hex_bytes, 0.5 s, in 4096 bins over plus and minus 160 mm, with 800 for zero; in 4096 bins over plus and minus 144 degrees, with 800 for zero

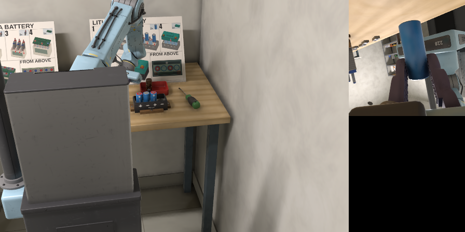R -223 748 1484, -34 57 -75, 91 0 -42, 24. Camera 835, 1 50 86, 100 -1 0

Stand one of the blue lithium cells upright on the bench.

79786C8989DD8B99B0D9D
